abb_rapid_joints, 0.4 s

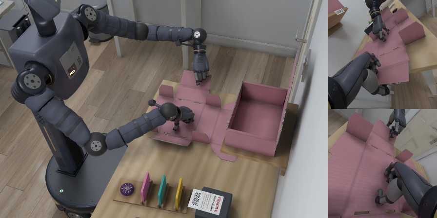R joints 50 10 -53 73 61 -66 -30, 573 46 -1, 0 0 -100, 30 95 0, 30, tips 16 16 107, 16 77 108, 6 44 75, -10 40 66, -22 39 60. L joints 37 41 -21 71 88 -81 -69, 574 302 28, 5 -16 -99, -31 94 -17, 30, tips 16 -16 107, 16 -78 108, 6 -44 75, -10 -40 66, -21 -39 60. Torso joints 661. Base. Camera 931 -977 1313, -26 62 -74, 94 33 -6
T_ROB_R: MoveAbsJ [49.9,10.1,-53.3,72.5,61.0,-66.2,-29.6], vmax, fine, tool0;
T_ROB_R: g_MoveTo 29.7;
T_ROB_R: Set_thumb [15.8,15.9,106.9];
T_ROB_R: Set_index [16.0,77.2,107.5];
T_ROB_R: Set_middle [6.0,43.9,74.6];
T_ROB_R: Set_ring [-10.0,40.5,66.1];
T_ROB_R: Set_little [-21.5,39.3,59.6];
T_ROB_L: MoveAbsJ [36.5,40.7,-20.6,71.3,88.5,-81.4,-68.9], vmax, fine, tool0;
T_ROB_L: g_MoveTo 29.7;
T_ROB_L: Set_thumb [15.6,-16.1,107.2];
T_ROB_L: Set_index [15.9,-78.0,107.7];
T_ROB_L: Set_middle [6.1,-43.7,74.7];
T_ROB_L: Set_ring [-9.9,-40.3,66.2];
T_ROB_L: Set_little [-21.5,-39.3,59.6];
Set_torso [661.3];
Set_base [0.0,0.0,0.0];

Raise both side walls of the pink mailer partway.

T_ROB_R: MoveAbsJ [49.7,10.1,-53.3,72.1,61.1,-66.1,-29.9], vmax, fine, tool0;
T_ROB_R: g_MoveTo 31.2;
T_ROB_R: Set_thumb [15.1,15.6,107.6];
T_ROB_R: Set_index [15.2,78.5,108.1];
T_ROB_R: Set_middle [6.0,44.0,74.6];
T_ROB_R: Set_little [-21.1,39.6,58.9];
T_ROB_L: MoveAbsJ [37.7,40.0,-18.3,79.7,92.3,-81.3,-60.0], vmax, fine, tool0;
T_ROB_L: g_MoveTo 30.1;
T_ROB_L: Set_thumb [15.6,-16.2,107.2];
T_ROB_L: Set_index [15.9,-77.8,107.6];
T_ROB_L: Set_middle [6.1,-43.7,74.8];
T_ROB_L: Set_ring [-9.9,-40.6,66.2];
T_ROB_L: Set_little [-21.0,-39.6,58.9];
